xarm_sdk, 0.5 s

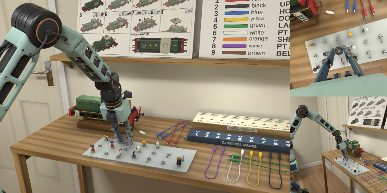R 571 -155 858, 33 0 -94, 0 -100 0, 34. Base. Camera -380 -660 1376, 88 37 -31, 38 -93 -5
arm.set_servo_cartesian([571.2, -155.5, 858.0, -179.9, -19.5, -0.3])
arm.set_gripper_position(211)
base.move(0.0, 0.0, 0.0)

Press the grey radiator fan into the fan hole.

arm.set_servo_cartesian([584.7, -130.0, 884.7, -179.9, -19.6, -0.3])
arm.set_gripper_position(0)
base.move(0.2, 0.0, 0.0)
